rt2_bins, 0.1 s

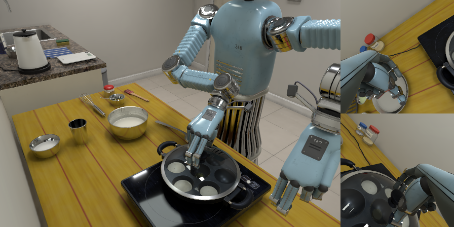R 469 244 940, 4 0 -100, 95 31 4, 85, tips 12 28 127, 25 131 128, 6 128 129, -9 63 67, -21 61 58. L 461 520 1038, -47 -8 -88, -87 -15 47, 50, tips 14 -59 129, 25 -126 128, 7 -126 128, -10 -63 64, -21 -62 56. Camera 902 665 1458, -51 -69 -52, -81 59 0

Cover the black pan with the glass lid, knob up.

0 128 128 128 128 128 128 37 128 128 128 128 128 128 128 130 128 128 128 128 128 128 128 128 128 128 128 128 128 136 128 128 128 128 128 128 128 128 128 128 128 128 128 128 128
